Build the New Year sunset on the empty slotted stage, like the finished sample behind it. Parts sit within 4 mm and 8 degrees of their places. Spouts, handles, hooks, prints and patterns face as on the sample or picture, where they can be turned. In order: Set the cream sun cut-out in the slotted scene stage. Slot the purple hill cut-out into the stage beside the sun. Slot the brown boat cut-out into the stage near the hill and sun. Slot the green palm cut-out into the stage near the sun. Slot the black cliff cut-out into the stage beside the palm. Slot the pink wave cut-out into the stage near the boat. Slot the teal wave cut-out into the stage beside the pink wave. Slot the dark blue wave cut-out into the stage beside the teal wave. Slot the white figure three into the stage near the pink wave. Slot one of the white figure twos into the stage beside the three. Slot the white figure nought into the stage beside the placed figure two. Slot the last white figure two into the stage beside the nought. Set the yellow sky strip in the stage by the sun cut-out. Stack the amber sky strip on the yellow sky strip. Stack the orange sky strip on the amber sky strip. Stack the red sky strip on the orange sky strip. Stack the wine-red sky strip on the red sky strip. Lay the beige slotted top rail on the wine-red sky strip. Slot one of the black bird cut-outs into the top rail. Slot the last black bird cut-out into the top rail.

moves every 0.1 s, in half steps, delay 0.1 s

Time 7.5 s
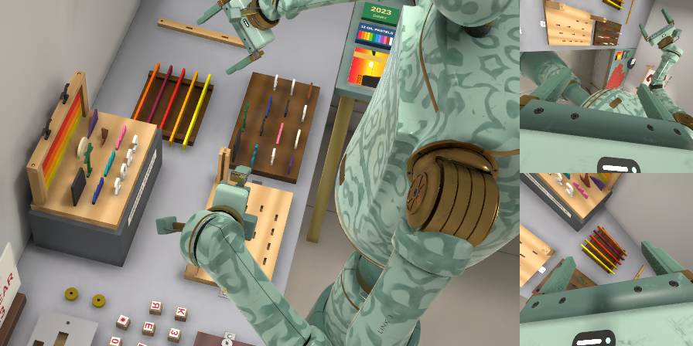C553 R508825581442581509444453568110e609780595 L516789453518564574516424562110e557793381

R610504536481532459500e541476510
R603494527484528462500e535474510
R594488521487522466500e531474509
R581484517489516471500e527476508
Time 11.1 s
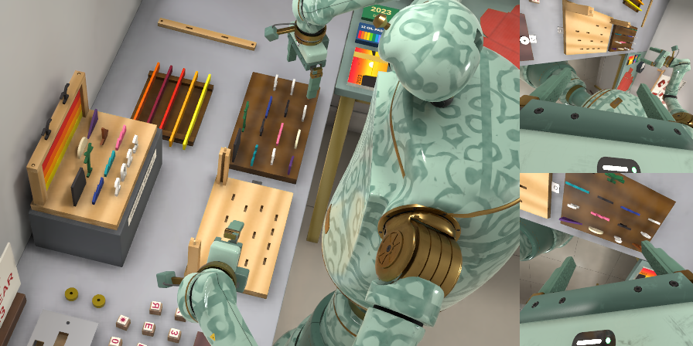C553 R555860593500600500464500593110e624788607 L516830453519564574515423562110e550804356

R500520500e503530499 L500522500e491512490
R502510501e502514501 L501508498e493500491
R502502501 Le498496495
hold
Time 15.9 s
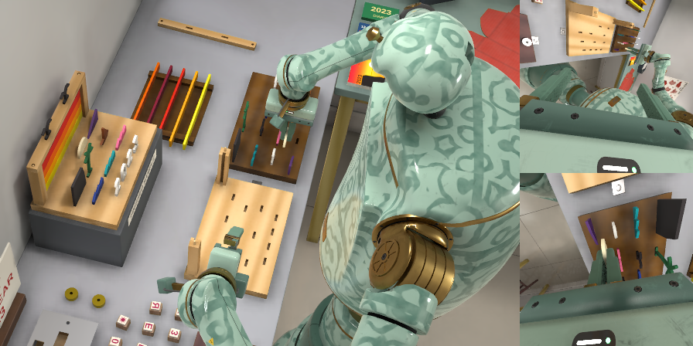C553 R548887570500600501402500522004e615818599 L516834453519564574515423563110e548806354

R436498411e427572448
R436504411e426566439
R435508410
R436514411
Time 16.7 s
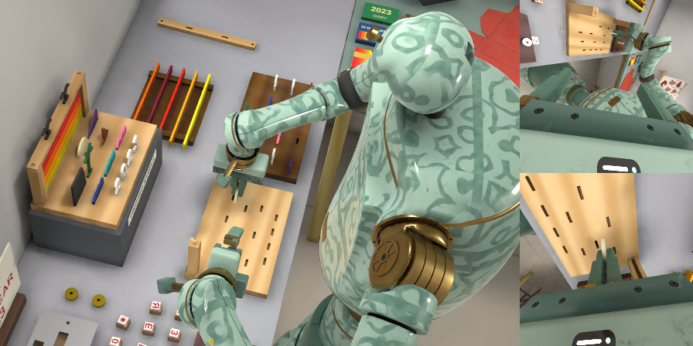C553 R521892532500600501403500523004e582842572 L516834453519564574515423563110e548806354

R477530468
R492526487
R499518497
R502510501
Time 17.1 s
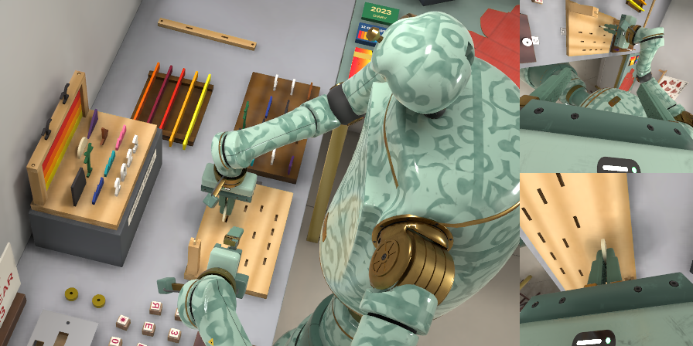C553 R516898525500600501403500523004e577845563 L516834453519564574515423562110e548806354

R502506501
hold
hold
hold
R502504501
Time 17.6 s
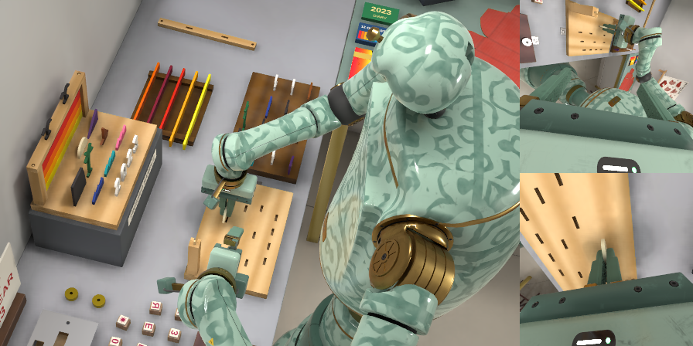C553 R516899526500600501403500523004e578845563 L516834453519564574515423562110e548806354

R504506501
R504506501
R502506501
R500508500
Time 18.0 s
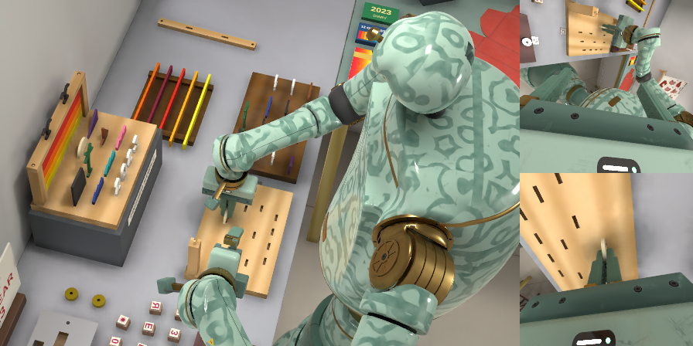C553 R517901526500600501403500523004e578845563 L516834453519564574515423562110e548806354

R500508500
R500508500
R500510500
R500512500
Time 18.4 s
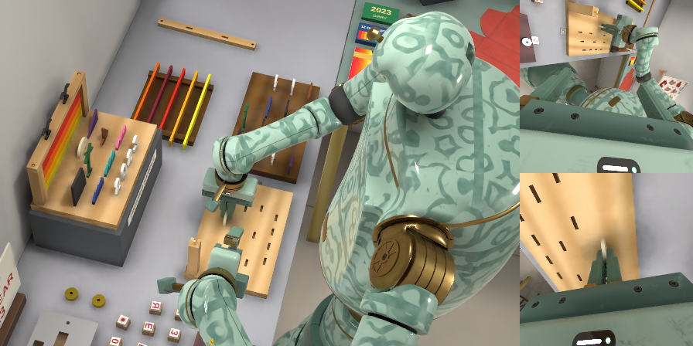C553 R517903526500600500403500523004e578845563 L516834453519564574515423562110e548806354

R500510500
hold
R500502500
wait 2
R500502500500500500518
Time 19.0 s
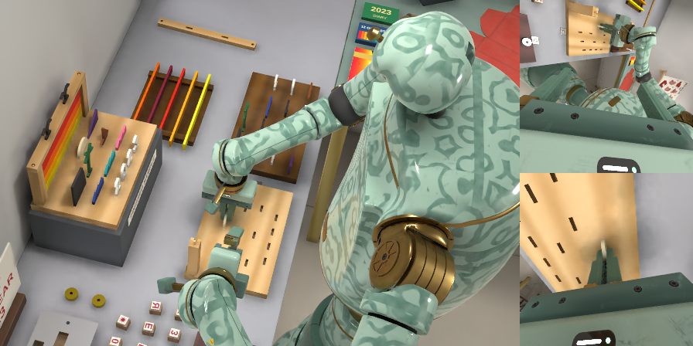C553 R517904526500600501403500523004e578845563 L516834453519564574515423562110e548806354

hold
hold
hold
R502498501
R502494501
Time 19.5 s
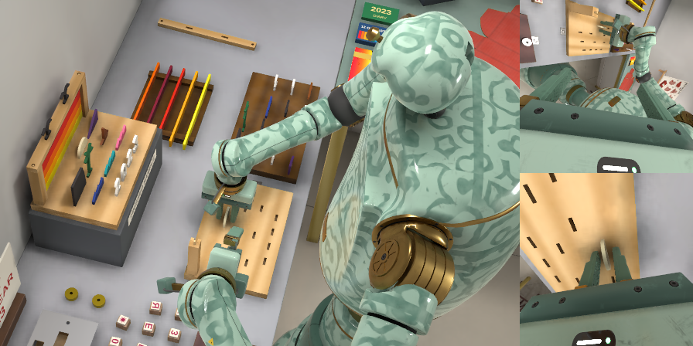C553 R517904526500600501403500523022e578845563 L516834453519564574515423562110e548806354

R500488500
R500480500
R500472500
R501466503500502500500
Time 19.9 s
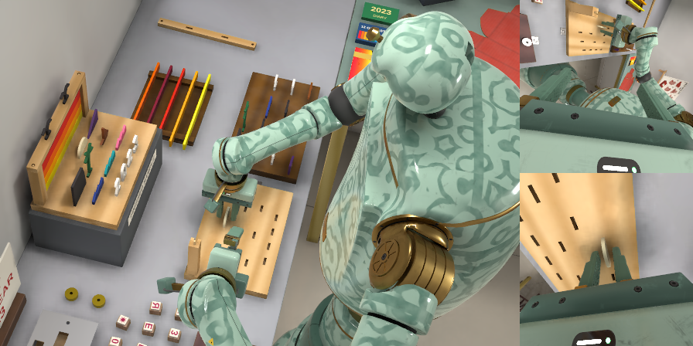C553 R517902526500600500403500523022e578845563 L516834453519564574515423562110e548806354

R507464509500516500500
R517468517500540500500
R528478527500562500500
R536488536500580500500e549510501
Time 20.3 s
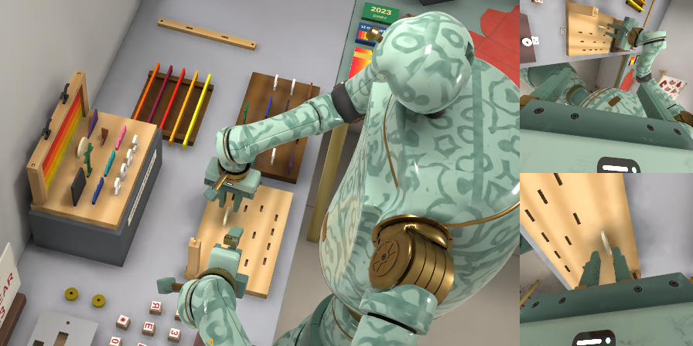C553 R518895528499600500407499536022e580845565 L516834453519564574515423562110e548806354

R537494539501588498500e554510496
R537496539501590498500e553508494
R538498541500590500500e556506493
R538498541500590500500 L500500500
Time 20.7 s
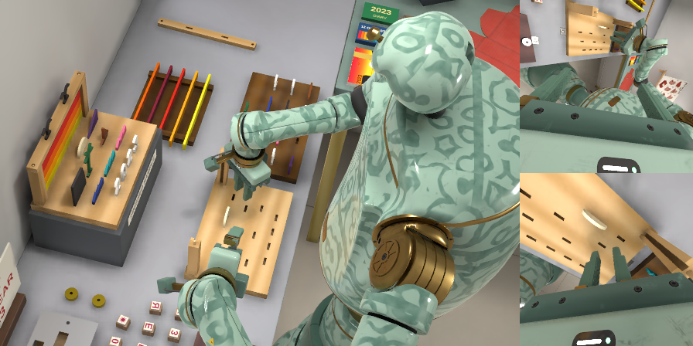C553 R526893536500600501447499585022e592847565 L516834453519564574515423562110e548806354

R538498541500590500500
R538498541500592500500
R539498540501590498500
R539500540501590498500e547506464
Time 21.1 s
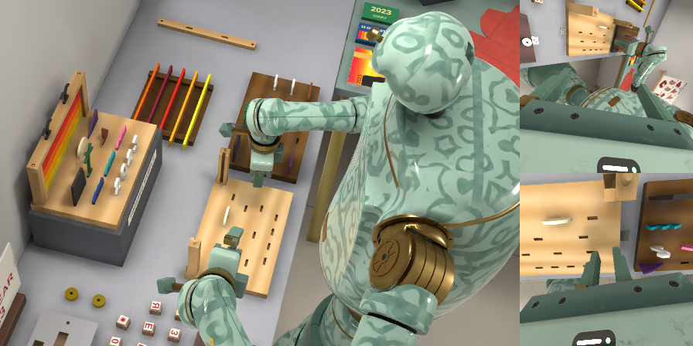C553 R534892545499600500513500599022e604848562 L516834453519564574515423562110e548806354

R539500540500590500500
R539500540500590500500
R536500541501590498500
R536500541501590498500
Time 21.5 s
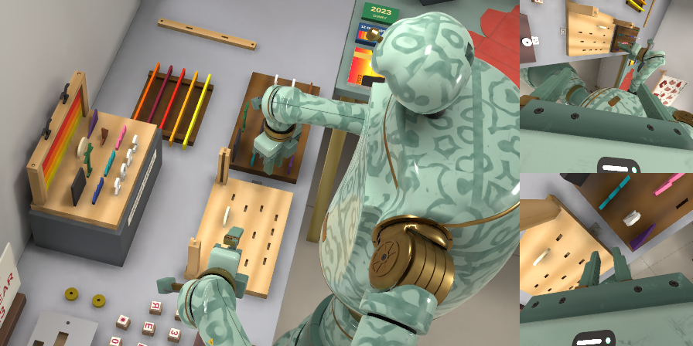C553 R542892554499600500573501568022e614848554 L516834453519564574515423562110e548806354

R537502539502588501500
R537506539502586501500
R532512535501576498500
R523522525501556498500
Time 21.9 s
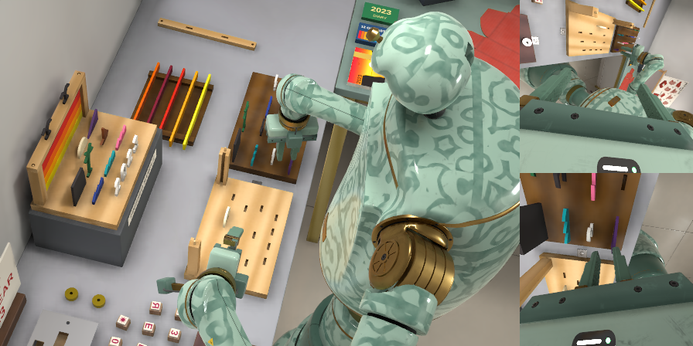C553 R550892563499600500600501507022e620849544 L516834453519564574515423562110e548806354

R514530514500532500500
R506534506502514501500
R501534503
R500532500
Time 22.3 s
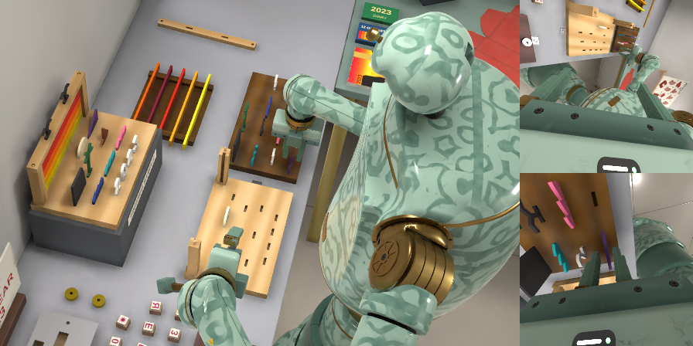C553 R554899567500600500598500478022e621848540 L516834453519564574515423562110e548806354

R500522500
R500510500
hold
hold
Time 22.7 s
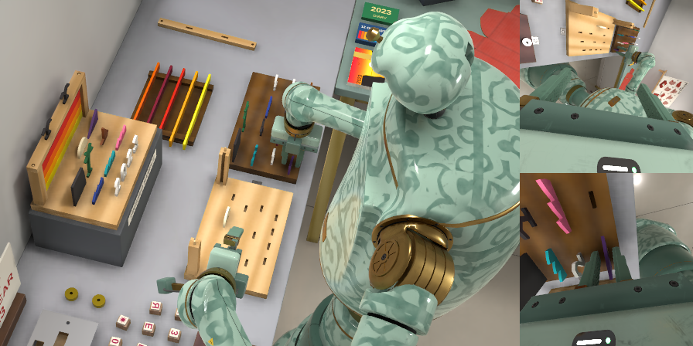C553 R554904567500600501598501478022e622848541 L516834453519564574515423562110e548806354

hold
R501498503
R502498505500500500478
hold
hold
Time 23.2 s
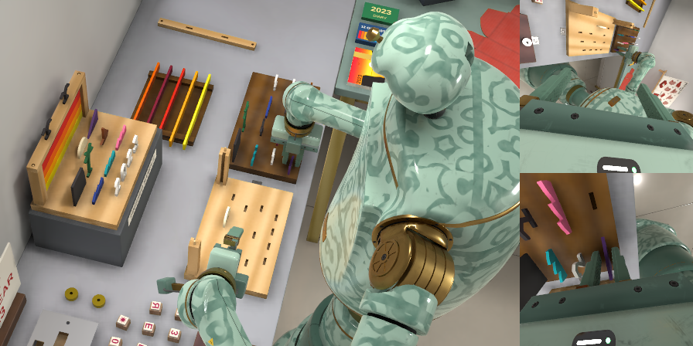C553 R554903567499600501598501478004e622848541 L516834453519564574515423562110e548806354

hold
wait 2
R500486500
R500472500500498500500e499500502
R498464493500488500500
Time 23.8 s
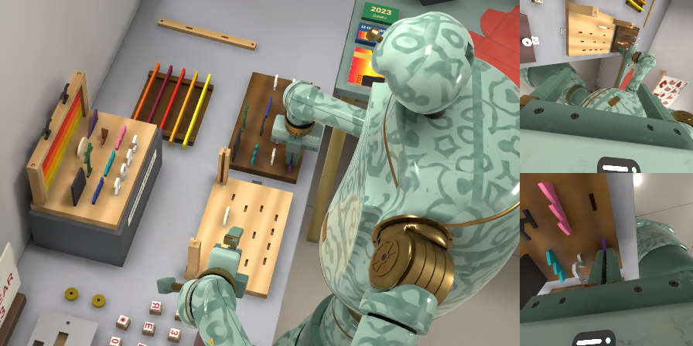C553 R554902567499600501598501478004e622848541 L516834453519564574515423562110e548806354

R497462484500472500500
R489464471500446500500
R483468460498424499500
R480472456498412499500
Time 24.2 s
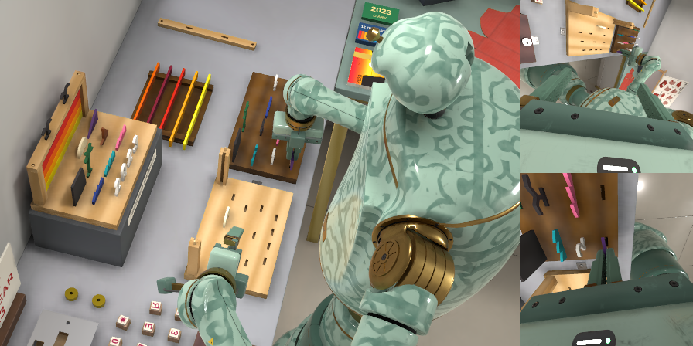C553 R553894564499600501600501501004e623848543 L516834453519564574515423562110e548806354

R475478457500406500500e485496554
R472484460500404500500
R471488462498404499500
R468492465498404499500
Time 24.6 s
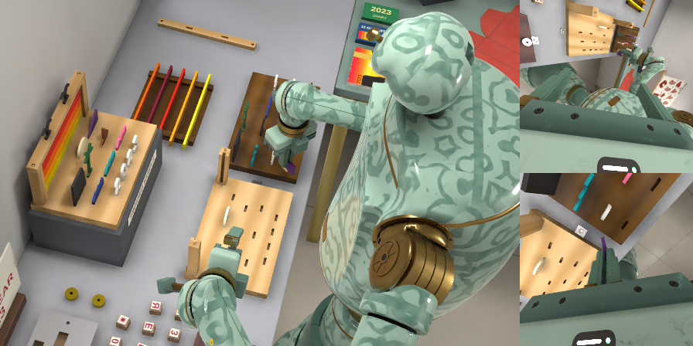C553 R548890554499600501576500565004e619847554 L516834453519564574515423562110e548806354

R465494466500402500500
R462496469500402500500
R461498473500402500500e447494536
R459502477498404499500e445494529
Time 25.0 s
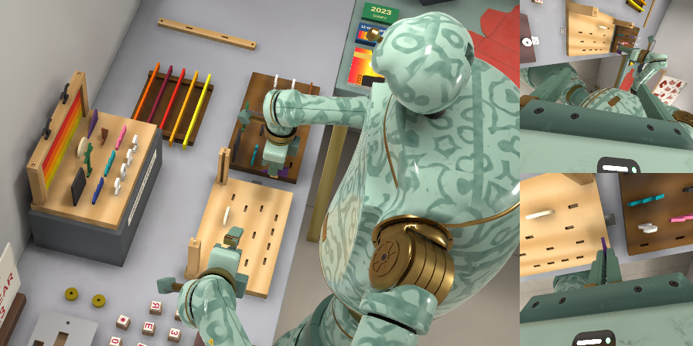C553 R540888547500600501512499599004e609846564 L516834453519564574515423562110e548806354

R457504478498404499500e444494526
R454508481499404502500e443494522
R452512485499404502500e447492517
R453518487500406500500e447492511
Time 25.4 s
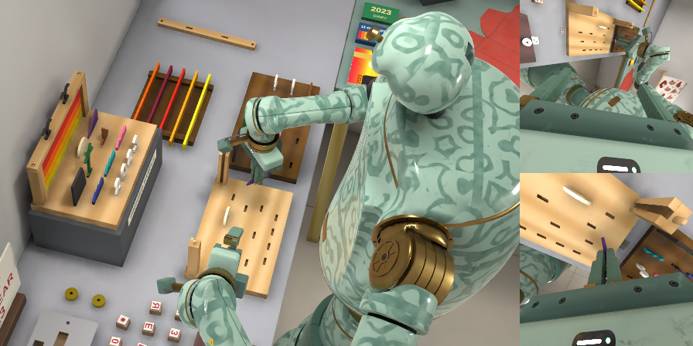C553 R531890542500600501442499582004e597845570 L516834453519564574515423562110e548806354

R455522490500412500500e450492508
R463526495499434502500
R475530499499456502500
R489526500499478502500
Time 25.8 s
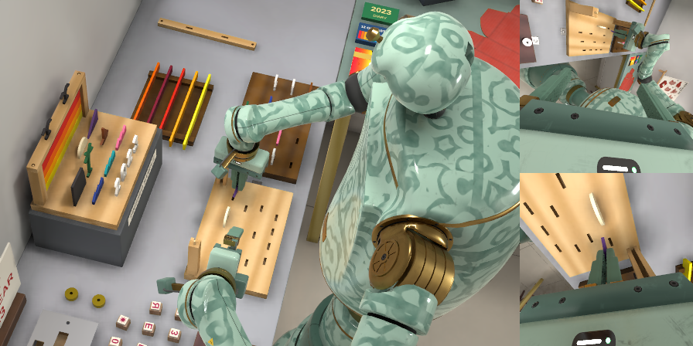C553 R522895540500600501405500532004e586843571 L516834453519564574515423563110e548806354

R496518499499492502500
R500512500
R502506501
hold
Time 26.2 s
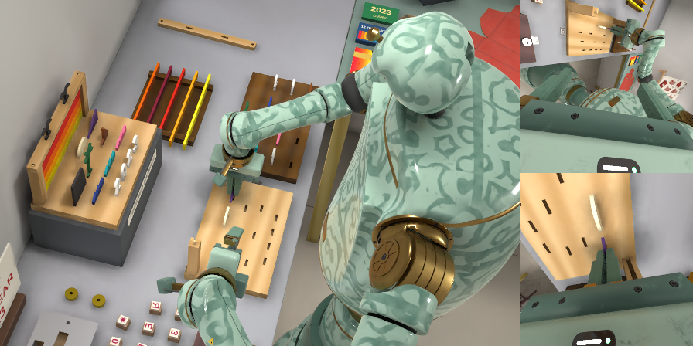C553 R520899540499600501402499522004e585843571 L516834453519564574515423562110e548806354

R500500500
hold
hold
R500502500
R502506501
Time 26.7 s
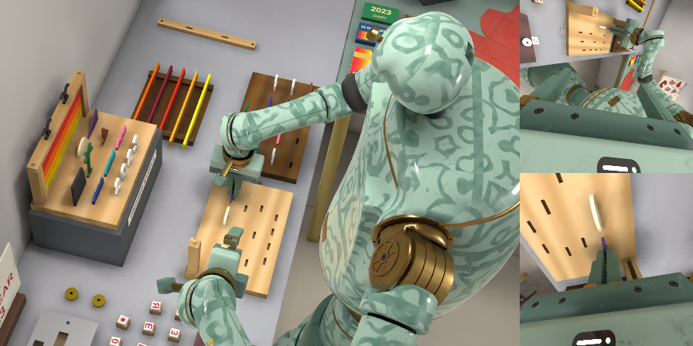C553 R520900540499600501402499522004e585843571 L516834453519564574515423562110e548806354

R502508501
R500508500
R500508500
R500510500
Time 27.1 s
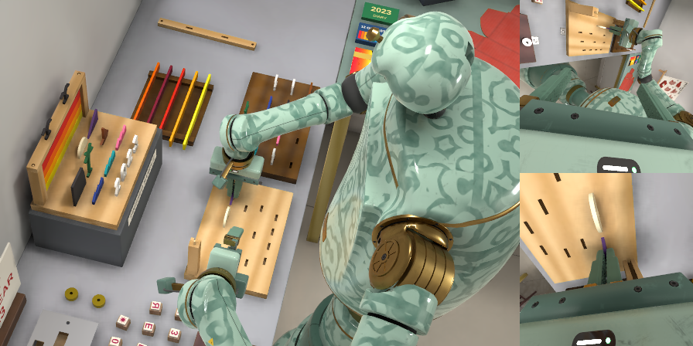C553 R520902540499600500403499522004e586843571 L516834453519564574515423562110e548806354

R500510500
R500508500
R500506500
hold
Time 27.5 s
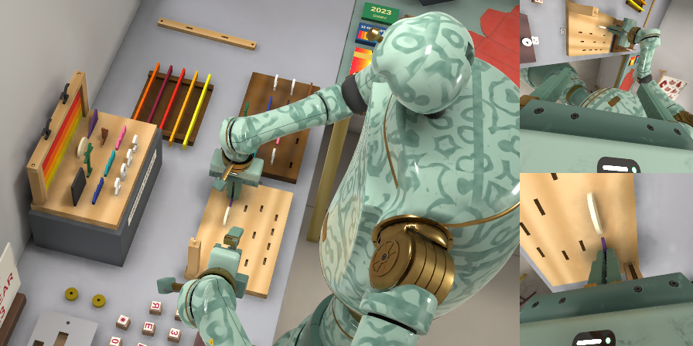C553 R520904540499600500402499522004e586844570 L516834453519564574515423562110e548806354

hold
R500502500500500500518
hold
hold
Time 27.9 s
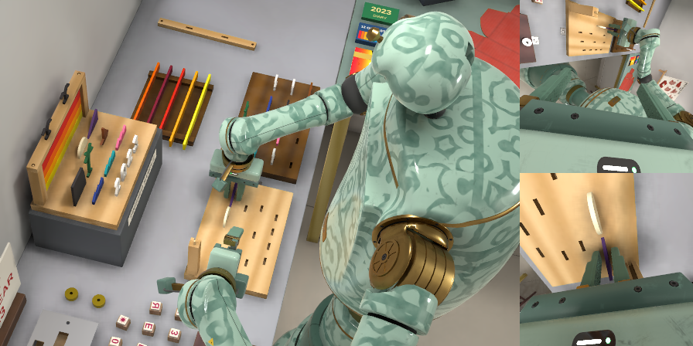C553 R520904540500600500402499522022e586844570 L516834453519564574515423562110e548806354

hold
R503496499
R503494499
R500488500
R499480502
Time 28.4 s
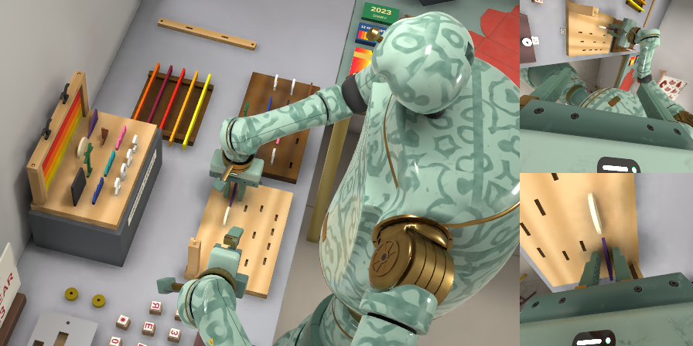C553 R520904540499600500402499522022e586844570 L516834453519564574515423562110e548806354

R500472500
R502462501
R512454507500510500500
R531452515500526500500e527496514
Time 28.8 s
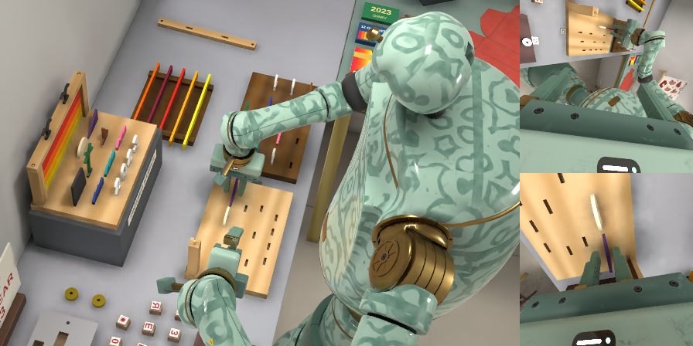C553 R520897540499600500402499522022e585843572 L516834453519564574515423562110e548806354

R548454526499544497500
R559458538499558497500
R560466547500566500500
R558474551500570500500e566478530
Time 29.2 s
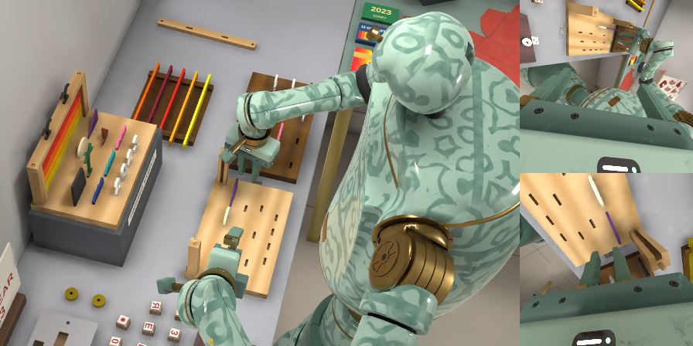C553 R529887546499600500414499550022e594841577 L516834453519564574515423562110e548806354

R558480557501574498500e567476526
R553486560499574497500e563472525
R550488563499574497500e562472522
R546490566501574498500e562472516
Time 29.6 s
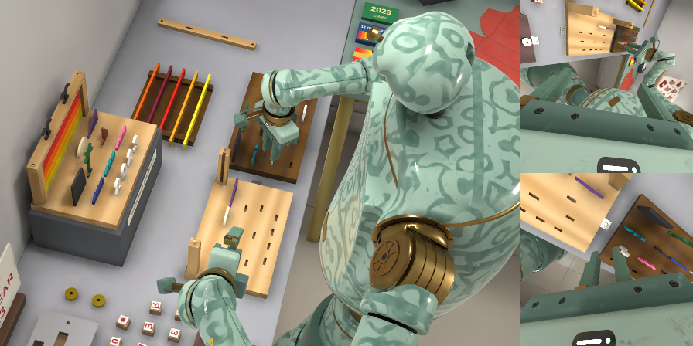C553 R541882558499600500452500588022e608835584 L516834453519564574515423562110e548806354

R544494567501574498500e559474508
R542498566500574500500
R539500569502576501500
R536502570503574499500e542488490
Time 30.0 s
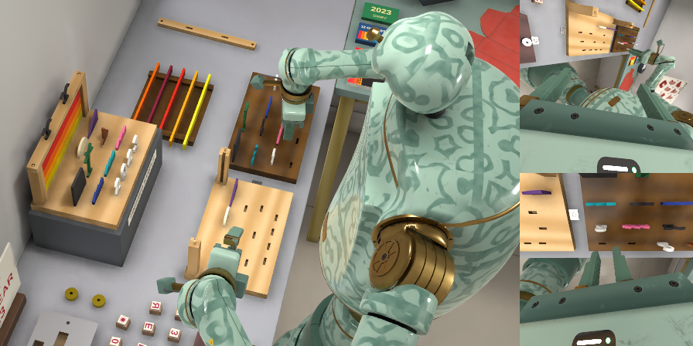C553 R550881572499600500507501600022e622830586 L516834453519564574515423562110e548806354

R534504570501572498500e535494485
R532506571500574500500e529496485
R529508572500574500500e520498486
R527512573501572498500e513502488
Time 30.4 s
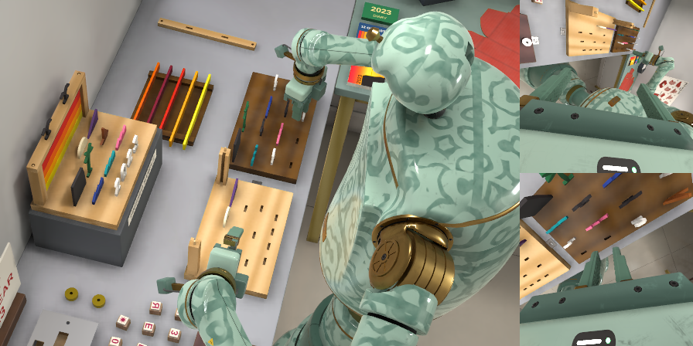C553 R557882588499600500560500580022e630827583 L516834453519564574515423562110e548806354

R524514575501572498500e506506489
R524516575502572501500e501508492
R522518576502570501500e493508495
R519522577501570498500e484510498
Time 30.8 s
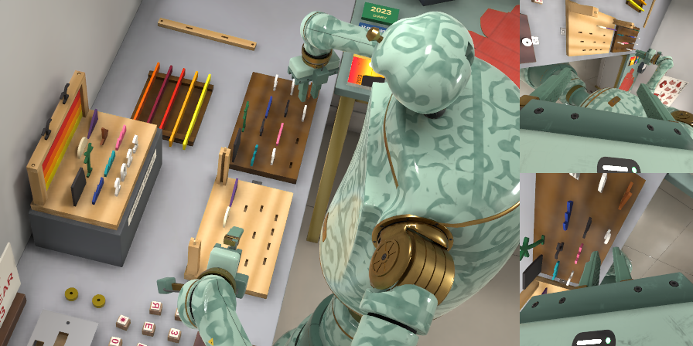C553 R563885604500600500593500536022e632828581 L516834453519564574515423562110e548806354

R515526571501566498500
R512532560502556501500
R508534543502540501500
R503534522502520501500
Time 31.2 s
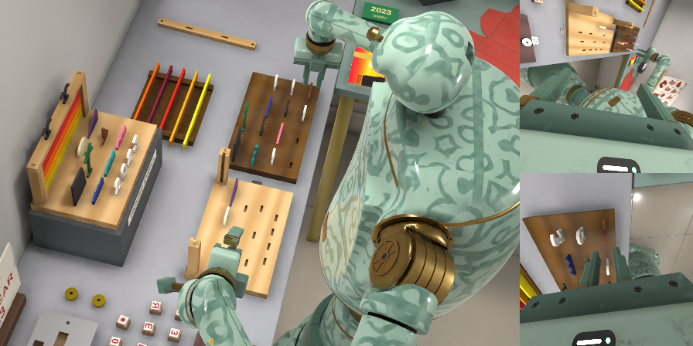C553 R566890620500600500599500488022e628830581 L516834453519564574515423562110e548806354

R499534508502506501500
R500538500
R500538500
R500532500
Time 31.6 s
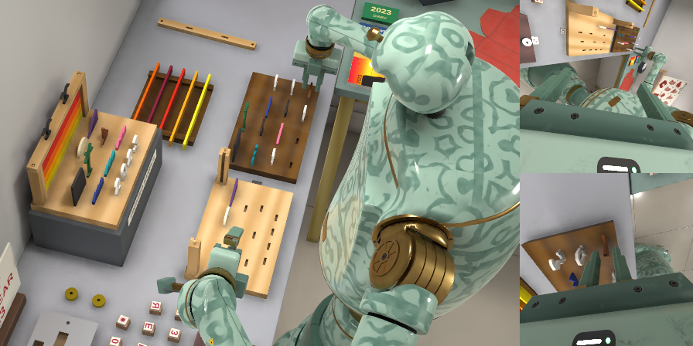C553 R567898623500600500598500478022e624833580 L516834453519564574515423562110e548806354

R500522500
R500510500
hold
hold
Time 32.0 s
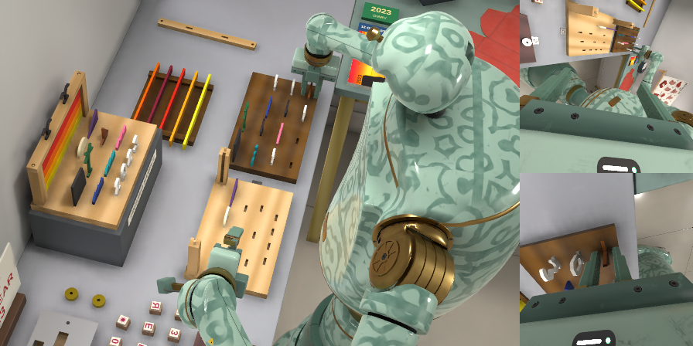C553 R567904623500600501598500479022e623835579 L516834453519564574515423562110e548806354

hold
R500498500500500500478
hold
hold
hold
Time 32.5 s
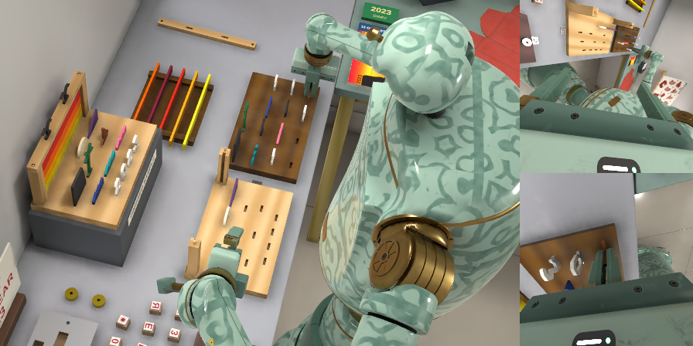C553 R567903623500600501598500479004e623835579 L516834453519564574515423562110e548806354

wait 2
R501488498
R499474497
R494464494500494500500
R486458486500482500500
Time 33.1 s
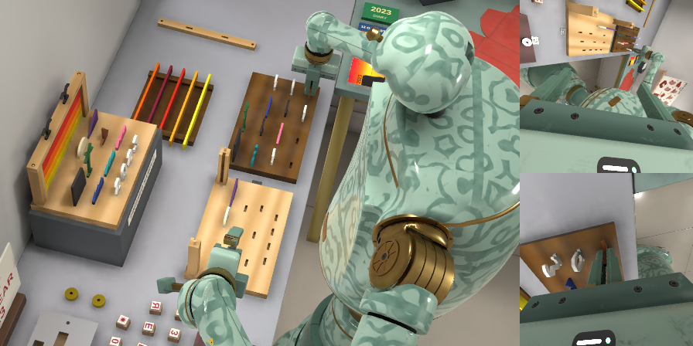C553 R566901623500600501598501479004e624834579 L516834453519564574515423562110e548806354

R473454469500462500500e504490512
R462456452498446499500e500492513
R457462442498436499500
R457470438500430500500
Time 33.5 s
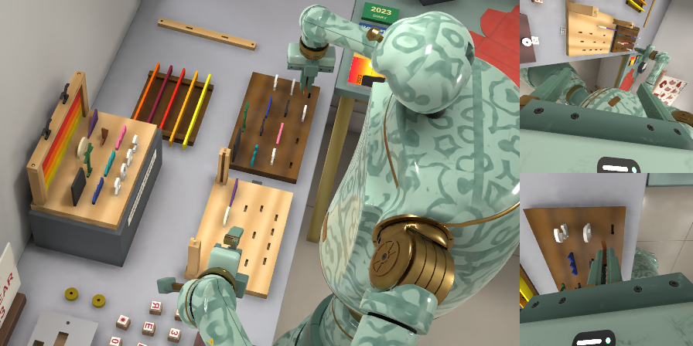C553 R561891616500600501600500505004e625832582 L516834453519564574515423562110e548806354

R460478434500428500500
R461484433498428499500e483498511
R461488431498428499500e478502509
R461490431500428500500e478502509
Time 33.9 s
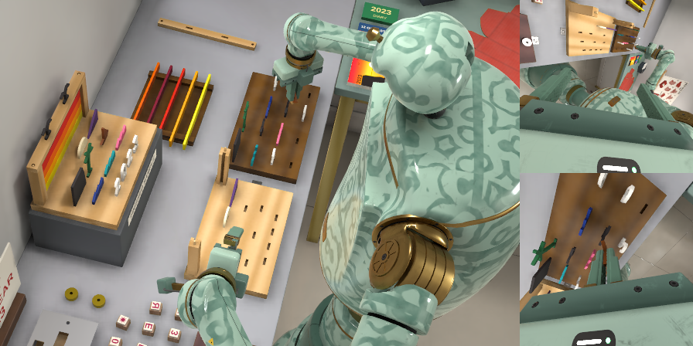C553 R552886602500600501583499556004e623830585 L516834453519564574515423563110e548806354

R466494430500428500500e476504508
R468496429497428501500e473506505
R468498429497428501500e468510501
R468500429500428500500e465512498
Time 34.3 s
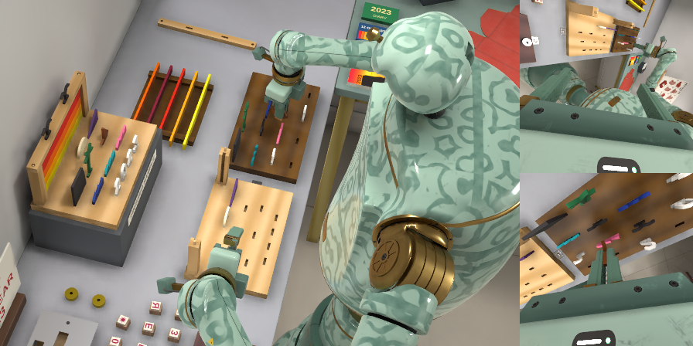C553 R545885586500600501541499591004e617831586 L516834453519564574515423562110e548806354

R469502427500428500500e462516495
R471504426498428499500e461518490
R473508427498428499500e460520486
R473510427499428502500e459520483
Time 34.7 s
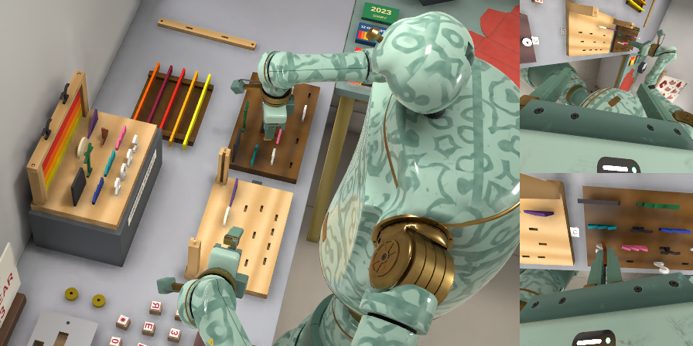C553 R538886570500600501487499599004e609834585 L516834453519564574515423563110e548806354

R474512425499428502500e461520479
R476514425500428500500e458522474
R478516426498430499500e460522471
R478520426498430499500
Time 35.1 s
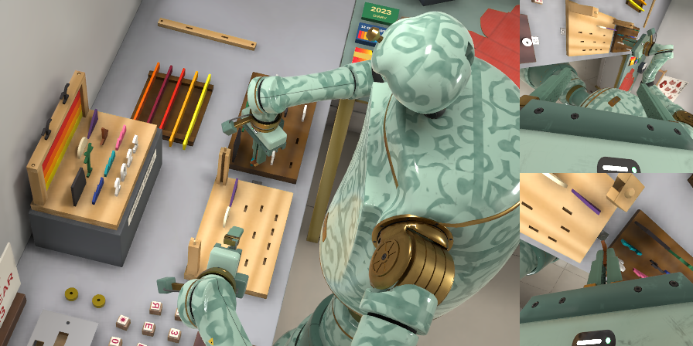C553 R533888554500600501437499577004e600839580 L516834453519564574515423563110e548806354

R479524429499432502500
R481528434499438502500
R489528449499452502500
R493528468500468500500
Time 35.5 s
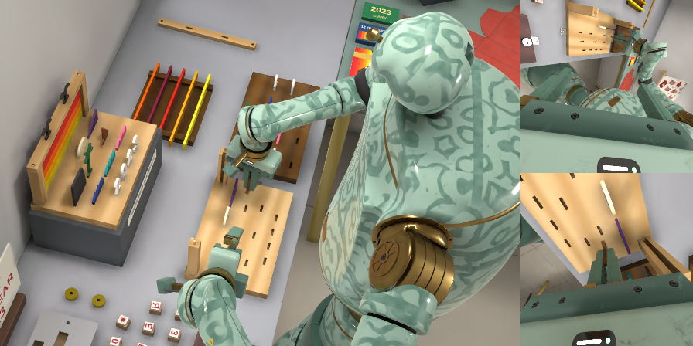C553 R529894538500600501407500537004e591843574 L516834453519564574515423563110e548806354

R497522484500484500500
R500516494
R502510501
R502506501
